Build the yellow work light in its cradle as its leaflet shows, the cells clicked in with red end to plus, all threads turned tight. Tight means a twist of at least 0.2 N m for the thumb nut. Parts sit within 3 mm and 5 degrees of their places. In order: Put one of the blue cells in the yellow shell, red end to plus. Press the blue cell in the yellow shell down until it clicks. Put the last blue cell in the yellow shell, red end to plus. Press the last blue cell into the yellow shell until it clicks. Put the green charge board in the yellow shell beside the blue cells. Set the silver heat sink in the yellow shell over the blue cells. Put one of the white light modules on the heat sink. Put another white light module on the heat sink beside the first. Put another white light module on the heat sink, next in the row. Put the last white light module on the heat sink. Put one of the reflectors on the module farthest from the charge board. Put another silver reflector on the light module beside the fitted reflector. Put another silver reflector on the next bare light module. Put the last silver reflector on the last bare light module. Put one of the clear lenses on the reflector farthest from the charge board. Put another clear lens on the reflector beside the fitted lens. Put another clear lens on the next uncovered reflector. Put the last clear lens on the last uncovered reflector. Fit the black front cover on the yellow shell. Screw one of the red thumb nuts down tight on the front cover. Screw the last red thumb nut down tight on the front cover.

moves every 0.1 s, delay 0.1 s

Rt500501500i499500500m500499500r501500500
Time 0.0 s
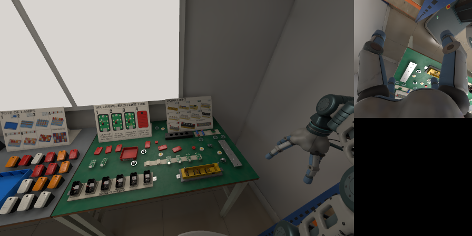C534 R625609332500600500401500515160t500407658i593500658m500593658r407500658e589553270

R498502502t500512500i488500500m500488500r512500500
R496504506
R492509514t500511499i489500499m500489499r511500499
R487516523t500510499i490500499m500490499r510500499
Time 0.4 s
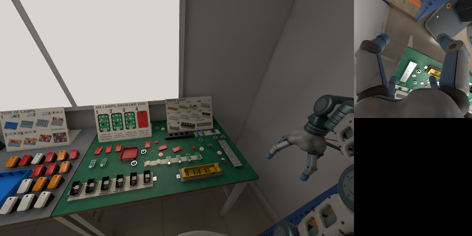C534 R624611334500600500401500515146t500418658i583500658m500583658r417500658e589553271

R483521530t500511500i489500500m500489500r511500500
R480524535t500513500i488500500m500488500r512500500
R478526536t500513500i488500500m500488500r512500500
R477526537t500512500i488500500m500488500r512500500
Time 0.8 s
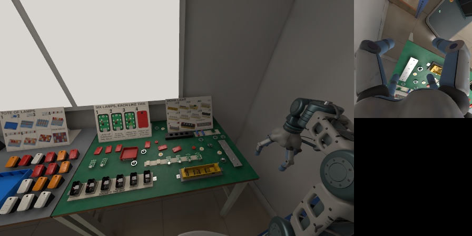C534 R617620347500600500401500515120t500432657i571500658m500571658r429500658e589554279

R478526537t500512500i488500500m500488500r512500500
R478526538t500512500i488500500m500488500r512500500
R480525535t500512500i488500500m500488500r512500500
R482522531t500512500i488500500m500488500r512500500
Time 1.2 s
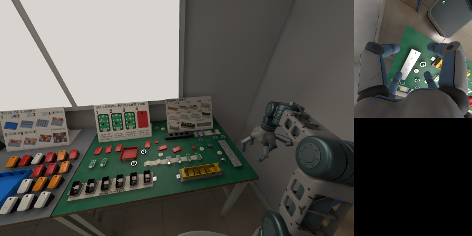C534 R607631362500600499401500515091t500447657i557500658m500557658r443500658e588556292

R486516524t500512500i488500500m500488500r512500500
R491510516t500512500i488500500m500488500r512500500
R495505508t500512500i488500500m500488500r512500500
Rt500505500i487500500m500487500r513500500
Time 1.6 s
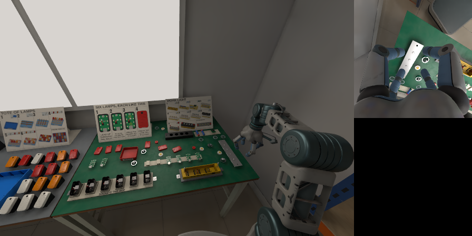C534 R602637371500600499401500515063t500462657i543500658m500543658r457500658e586559302

Rt500505500i494500500m500494500r506500500
Ri494500500m500494500r506500500
Rt500505499i494500498m500494498r506500498
Rt500502499i497500499m500497499r503500499 B501500502
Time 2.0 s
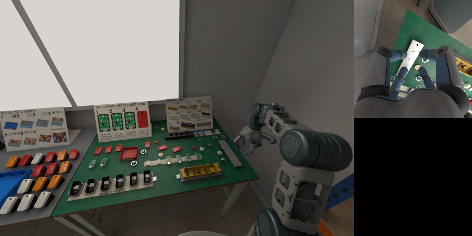C534 R601638372500600500401500515047t500468657i534500658m500534658r466500658e586559302

Rt500500501i499500500m500499500r501500500 B509500511
Rt500499501 B522501526
R499502503 B536501543
B546502554
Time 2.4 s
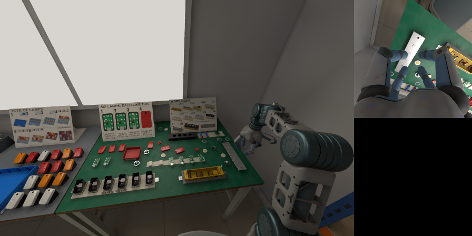C534 R601638372500600500401500515044t500469658i532500657m500531657r468500657e587559300

R499501501 B552503562
B553503564
B551503559
R500499499 B544502551
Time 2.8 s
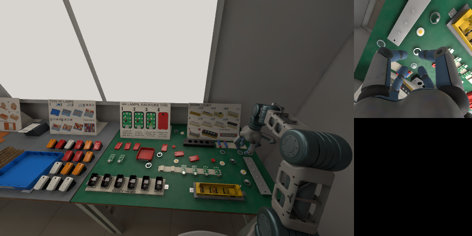C534 R601638372500600500401500515044t500469658i532500657m500532657r468500657e587559298

B533502538
B520501522
R501499498
R502499498
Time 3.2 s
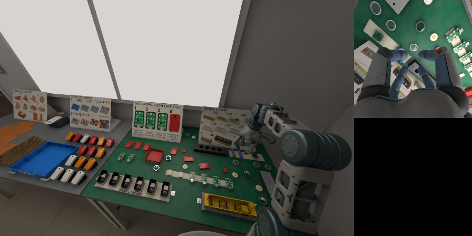C534 R601638372500600500401500515044t500469658i532500657m500532657r468500657e586559302

hold
hold
hold
hold
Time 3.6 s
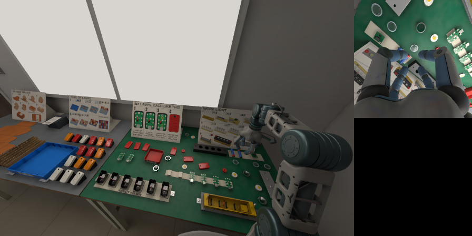C534 R601638372500600500401500515044t500469658i532500657m500532657r468500657e586559302

R500504503500504500500 B500500500
R499510507500509500500
R498518514500517500500
R497525519500524500500
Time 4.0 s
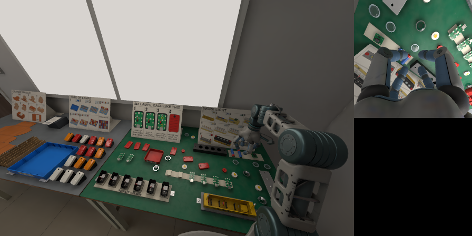C534 R601641374500600500403500524044t500469658i532500657m500532657r468500657e586560304

R497532523500529500500
R497535525500532500500
R498533525501531500500
R498529522501527499500
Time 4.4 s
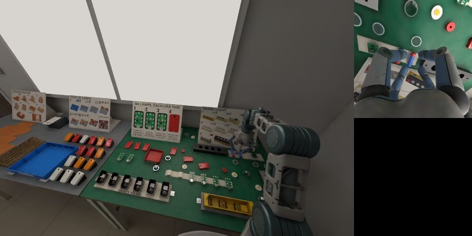C534 R600654383500600499422500563044t500469658i532500657m500532657r468500657e586565316

R498521515501520499500
R499513509501513500500
R500505505
hold
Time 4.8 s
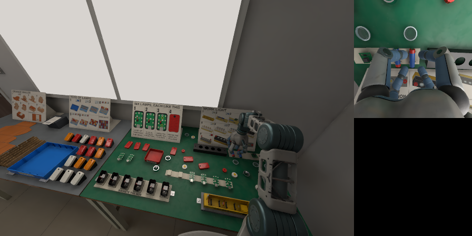C534 R599662389500600500441500581044t500469658i532500657m500532657r468500657e585570324

R500500500500500500500
hold
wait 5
R500504499
R501508498
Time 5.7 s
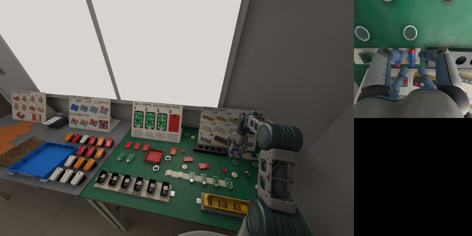C534 R600662390500600500442500581044t500469658i532500657m500532657r468500657e585570324

R501515498
R501519499
R500518499
R500512500
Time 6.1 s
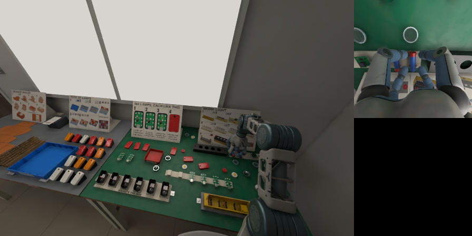C534 R600668389500600500442500581044t500469658i532500657m500532657r468500657e586572325

R500505500
hold
hold
Rt500506500i495500500m500495500r505500500
hold
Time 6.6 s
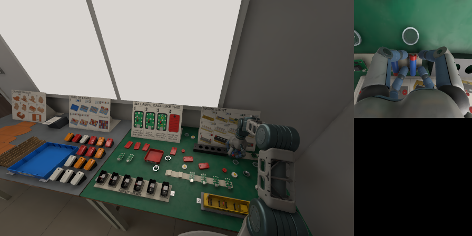C534 R600671389500600500442500581044t500469658i532500657m500532657r468500657e586573326

Rt500506500i495500500m500495500r505500500
Rt500506500i495500500m500495500r505500500
Rt500506500i495500500m500495500r505500500
Rt500506500i495500500m500495500r505500500
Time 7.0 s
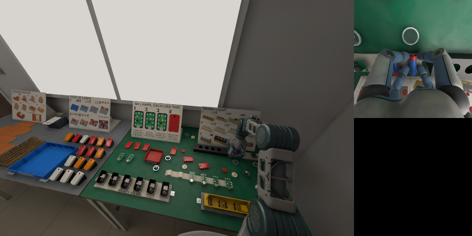C534 R600671389500600500442500581032t500476658i526500657m500526657r474500657e586573326

Rt500500499i500500499m500500499r505500500
Ri501500500r505500500
Rt500506498i494500498m500494498r504500498
Rt500510497i488500496m500489496r507500496
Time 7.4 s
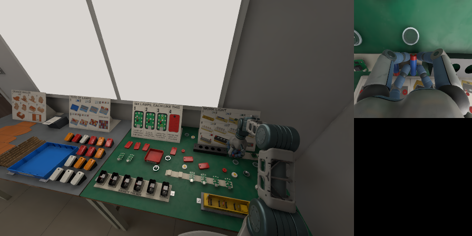C534 R600671389500600500442500581029t500477658i526500658m500525657r478500658e586573326

Rt500508498i489500496m500490497
Rt500506498i492500497m500492497r505500497
Ri491500496r506500497
Rt500506497m500491497
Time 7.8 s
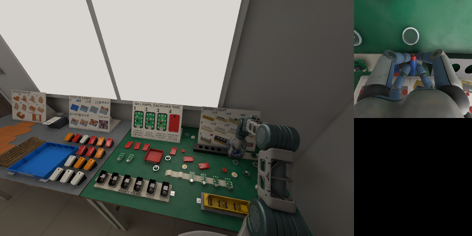C534 R600671389500600500442500581025t500479658i524500658m500523657r479500657e586573326

Rt500507497i490500496
hold
Rm501491496r507500497
Ri489500496m501490496
R500499500m501490496
R500496500m501490496
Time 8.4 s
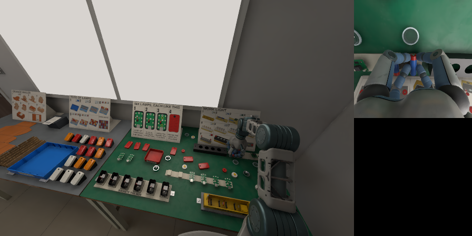C534 R600671389500600500441500581025t500479658i523500658m500523657r479500657e586573326

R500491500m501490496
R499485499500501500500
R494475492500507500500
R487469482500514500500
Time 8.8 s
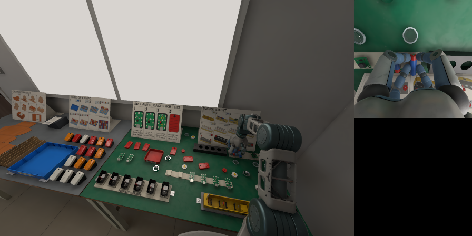C534 R599666388500600500443500582024t500479658i523500658m500523657r479500657e585571325

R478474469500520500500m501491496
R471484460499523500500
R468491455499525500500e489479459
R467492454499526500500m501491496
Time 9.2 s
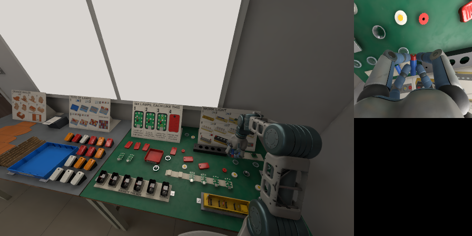C534 R590657375500600500470500595024t500479658i523500658m500523657r479500657e581561312

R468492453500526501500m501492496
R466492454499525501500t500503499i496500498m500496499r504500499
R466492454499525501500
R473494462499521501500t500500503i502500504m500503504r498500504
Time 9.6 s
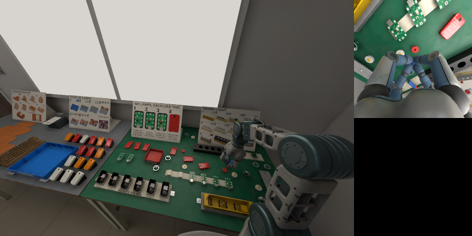C534 R576653355501600501507499600009t500487655i513500654m500514654r486500654e576554293

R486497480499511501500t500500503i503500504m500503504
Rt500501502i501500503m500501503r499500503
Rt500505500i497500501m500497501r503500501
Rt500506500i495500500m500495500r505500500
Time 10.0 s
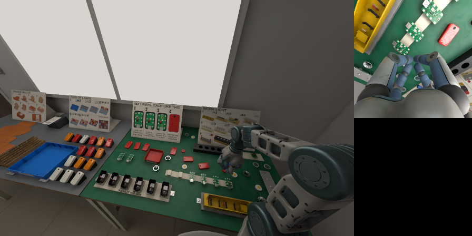C534 R570652348500600501522499598010t500487658i515500657m500516657r485500657e575553284

R500500500500500500500t500505500i495500500m500495500r505500500
R500500500t500505500i495500500m500495500r506500500
Rt500488499i509500499m500509500r491500499
Rt500479499i519500499m500519500r481500499
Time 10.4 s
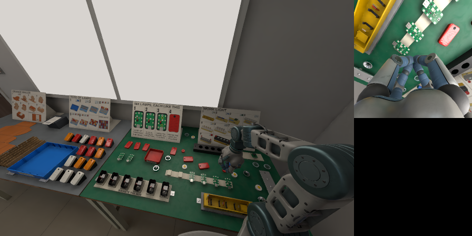C534 R571652348500600500522500598003t500490659i513500659m500512658r487500659e575553284

hold
Rt500487500
hold
hold
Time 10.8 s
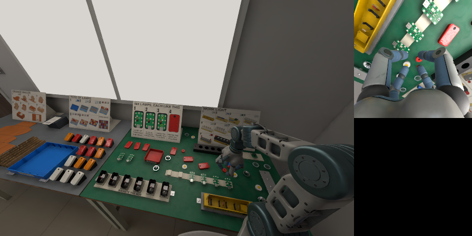C534 R570652348500600500522500598042t500469658i531500658m500530658r469500658e575553284

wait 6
R503502503500499500500
R506505507500497500500
R511509514500494500500
R515512520500491500500
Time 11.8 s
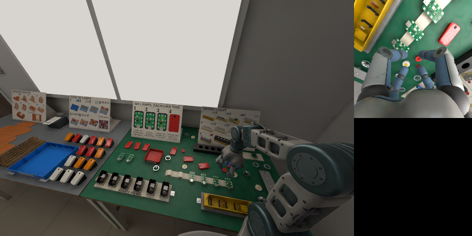C534 R572653349500600500520500598044t500468658i532500658m500531658r468500658e575553286

R520516526500488500500
R524519528500487500500
R523518527501488499500
R519515523501490499500
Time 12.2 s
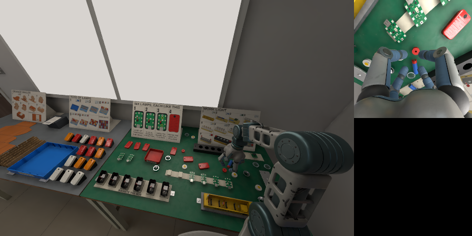C534 R580660359499600499503501600044t500468658i532500658m500531658r468500658e577556299

R512510516501493499500
R507506510501495500500
R504502505
hold
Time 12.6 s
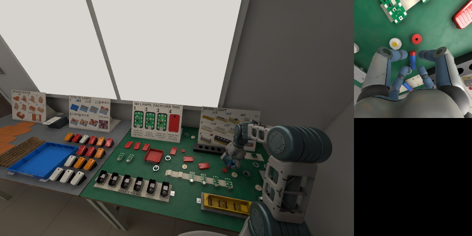C534 R585665366500600500492500600044t500468658i532500658m500531658r468500658e579559307

R500500500
hold
hold
hold
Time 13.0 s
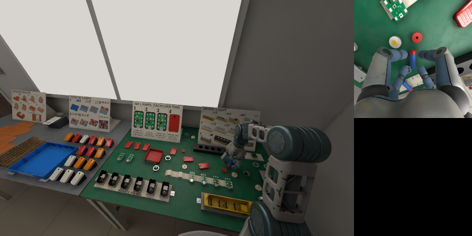C534 R586665367500600501491499600044t500468658i532500658m500531658r468500658e579559307

hold
R500503500
R499507500
R499513499499500500500
R500517499
R501515500
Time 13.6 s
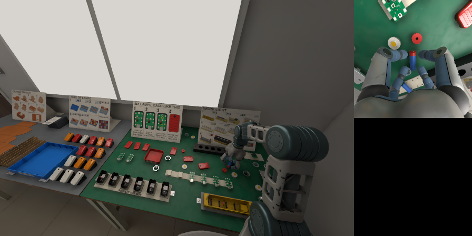C534 R586668367500600500491500600044t500468658i532500658m500531658r468500658e579560309

R500510500
R499505500
hold
Rt500500499
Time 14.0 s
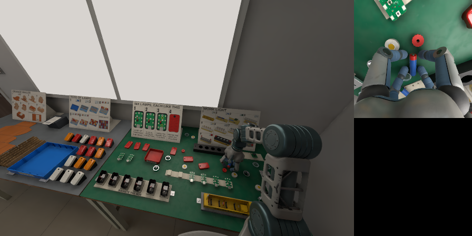C534 R586672367500600500491500600044t500468658i532500658m500531658r468500658e580561312

hold
R500501500m500501500
Rt500505500i495500500m500495500r505500500
Rt500504500
Rt500504500i495500500m500495500r506500500
Rt500504500i495500500m500494500r506500500
Rt500504500i495500500m500494500r506500500
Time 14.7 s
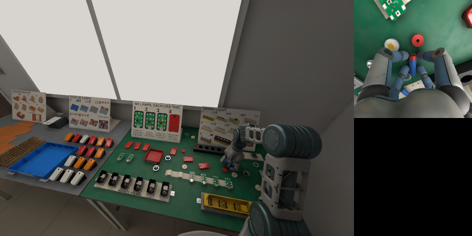C534 R586672367500600500491500600036t500472657i527500658m500527658r472500658e580561311

Rt500504500i495500500m500494500r506500500
Rt500504501i494500500m500499500r501500500
Rt500501499i496500498m500495498r505500498
Rt500504498i492500496m500491496r510500496
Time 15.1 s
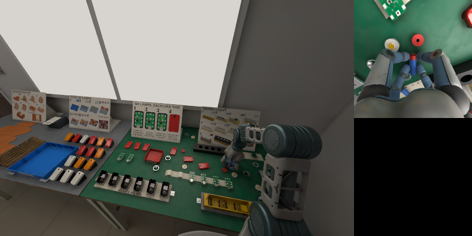C534 R586672367500600500491500600029t500476658i524500658m500524658r476500659e580561311

Rt500505497i491500495m500489495r512500495
hold
Rm500491496r510500496
Ri493500497
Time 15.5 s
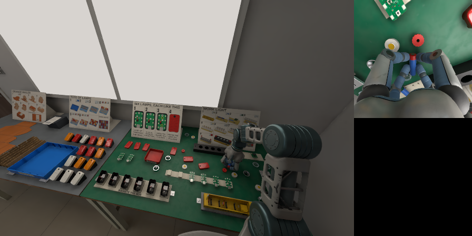C534 R586672367500600500491500600027t500476657i522500657m500522657r477500658e580561311

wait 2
R499499500
R499497500
R500491500
R500485499500501500500
R496475495500506500500
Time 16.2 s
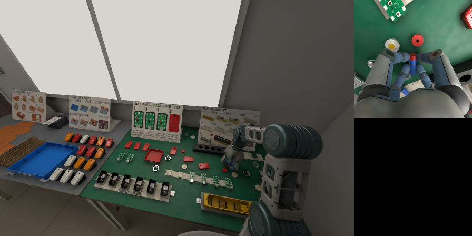C534 R586671367500600500491500600027t500476657i522500657m500522657r477500658e580561310

R491470489500511500500
R483474478500515500500
R477483468500517500500
R473489464499518500500
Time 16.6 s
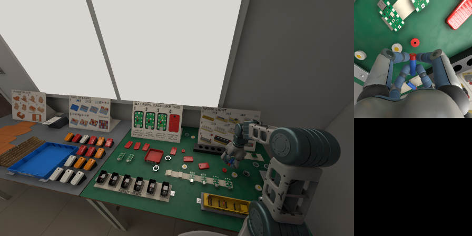C534 R582660362500600500506500600027t500476657i522500657m500522657r477500658e577556301

R472492463499519500500
R472493462499519500500
R472493462500519501500e501498463
R472494462500519501500e507500464
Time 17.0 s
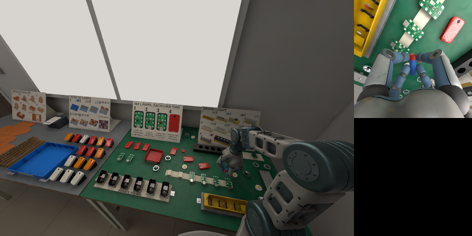C534 R570656346501600500533499595027t500476657i522500657m500522657r477500658e574553284

R472494462499519501500e512502467
R472493463499519501500e518503471
R472493463499519501500e521503476
R472495462499519501500e522503482
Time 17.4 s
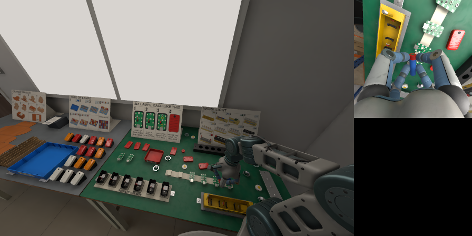C534 R559653330501600501558499582027t500476657i522500657m500522657r477500658e579553270

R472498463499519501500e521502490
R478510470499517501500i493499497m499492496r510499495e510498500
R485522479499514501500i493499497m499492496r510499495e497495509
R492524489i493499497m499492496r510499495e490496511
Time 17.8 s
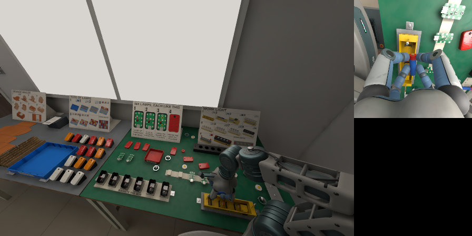C534 R548653316501600501578499563027t500476657i522500657m500522657r477500658e587554265

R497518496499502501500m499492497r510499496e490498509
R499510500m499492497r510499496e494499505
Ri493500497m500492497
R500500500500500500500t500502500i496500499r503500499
